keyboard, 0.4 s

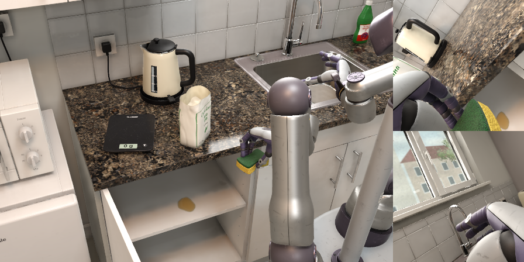R 377 640 1214, -62 32 72, 62 -37 69, 106, tips 16 -12 136, 28 115 137, 6 116 138, -18 116 134. L 192 907 1102, -35 94 -2, 51 17 -84, 41, tips 17 -17 137, 25 -75 138, 5 -73 139, -13 -68 134. Camera 1826, 0 59 81, 100 -1 0

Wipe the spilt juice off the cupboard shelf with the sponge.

L> a18 f88 s21 k7 q4 x14 thumb 0 1 1
